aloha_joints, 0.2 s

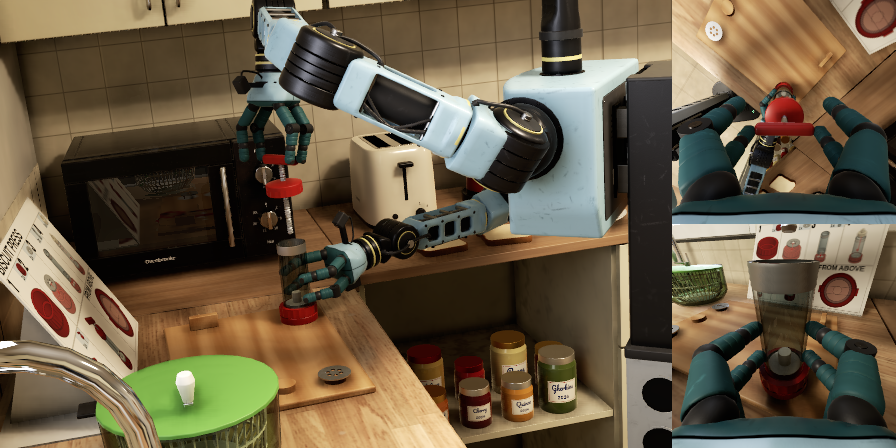R joints 35 22 -68 96 -143 8 -87, 485 146 75, 45 88 -13, 89 -46 0, 42, tips 19 -29 130, 19 29 131, -19 29 131, -19 -29 131. L joints 125 30 -103 84 -68 105 42, 491 166 308, 2 16 -99, 99 -15 0, 80, tips 19 48 131, 19 -48 131, -19 -42 132, -19 43 132. Torso joints 753. Base. Camera -326 1441 589, 47 -84 -26, -88 -46 -10
[2.173, 0.531, -1.792, 1.463, -1.194, 1.833, 0.738, 0.72, 0.019, 0.048, 0.131, 0.019, -0.048, 0.131, -0.019, -0.042, 0.132, -0.019, 0.043, 0.132, 0.609, 0.377, -1.181, 1.674, -2.495, 0.143, -1.523, 0.38, 0.019, -0.029, 0.130, 0.019, 0.029, 0.131, -0.019, 0.029, 0.131, -0.019, -0.029, 0.131, 0.753, 0.000, 0.000, 0.000]

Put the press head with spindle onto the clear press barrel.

[2.143, 0.580, -1.812, 1.585, -1.237, 1.756, 0.800, 0.72, 0.018, 0.049, 0.131, 0.019, -0.048, 0.131, -0.019, -0.037, 0.132, -0.019, 0.039, 0.132, 0.609, 0.377, -1.181, 1.674, -2.495, 0.143, -1.523, 0.25, 0.019, -0.012, 0.125, 0.019, 0.002, 0.121, -0.019, 0.001, 0.120, -0.019, -0.002, 0.121, 0.753, 0.000, 0.000, 0.000]
